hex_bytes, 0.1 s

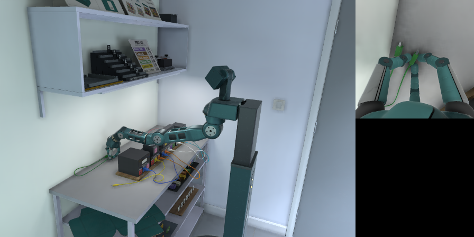R -437 814 1652, -19 97 12, 82 23 -53, 16, tips 0 -17 153, 13 8 152, -14 8 152. Base. Camera 1671, 1 30 95, 100 -4 0

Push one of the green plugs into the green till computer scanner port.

800800800800800800FFF8008227F07C87E47E18227E17EF800800800
